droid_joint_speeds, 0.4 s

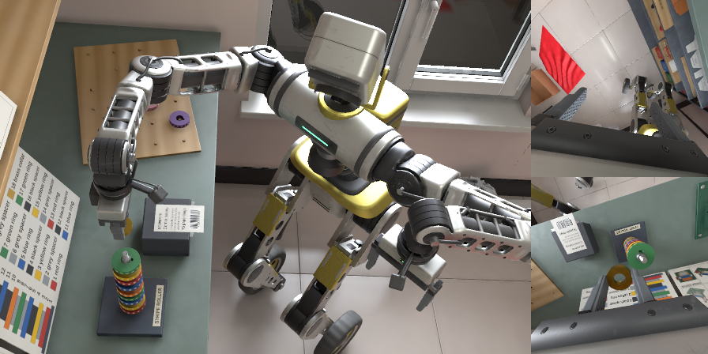R joints 107 18 -86 57 -80 106 -91, 546 -124 265, -1 1 -100, 73 68 0, 40. L joints 13 105 23 125 124 -108 43, 260 338 285, 0 0 -100, 0 -100 0, 110. Torso joints 354. Base. Camera 917 488 1323, -50 -37 -78, -69 72 9

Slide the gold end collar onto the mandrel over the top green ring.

[-0.01, -0.45, -0.04, -0.68, -0.06, -0.01, -0.30, 0.73, 0.00, 0.00, 0.00, 0.00, 0.00, 0.00, 0.00, 0.00, 0.000, 0.000, 0.000, 0.000]
